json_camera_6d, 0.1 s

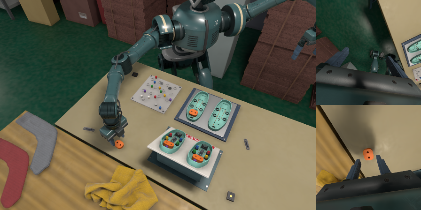R -180 152 963, 0 63 77, 64 -60 49, 46. L 678 -234 994, 0 63 78, -96 23 -19, 110. Base. Camera 897, -1 -63 -77
{"right": {"position": [-0.180, 0.152, 0.963], "rotation": [-0.770, -0.492, 0.405, 0.638, -0.598, 0.485], "gripper": 0.046}, "left": {"position": [0.678, -0.234, 0.994], "rotation": [0.294, 0.741, -0.603, -0.956, 0.229, -0.185], "gripper": 0.110}, "base": [0.000, 0.000, 0.000]}

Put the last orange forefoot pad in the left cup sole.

{"right": {"position": [-0.180, 0.159, 0.972], "rotation": [-0.765, -0.498, 0.409, 0.644, -0.594, 0.482], "gripper": 0.046}, "left": {"position": [0.678, -0.234, 0.994], "rotation": [0.294, 0.742, -0.603, -0.956, 0.229, -0.185], "gripper": 0.110}, "base": [0.000, 0.000, 0.000]}
